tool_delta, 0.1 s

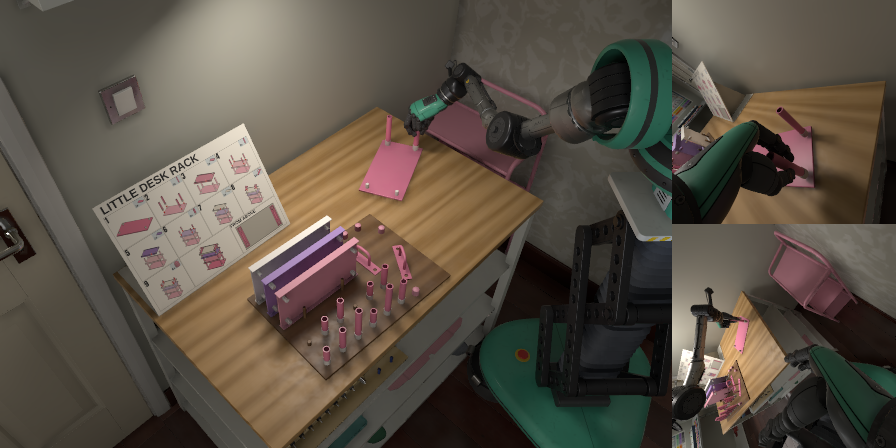R 773 898 1158, -86 13 -50, -26 72 64, 96, tips 15 -12 123, 21 106 124, 4 106 125, -13 107 122, -28 104 102. L 232 1069 1353, -6 100 0, 99 6 10, 7, tips 15 -34 125, 23 -56 125, 7 -57 125, -10 -43 56, -22 -42 51. Base. Camera 1152, -1 74 68, 100 1 0

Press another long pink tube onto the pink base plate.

R500500500t500500500 L500500501500500500493t501484495i499506498m499509496r499500500l501500500 B500500500
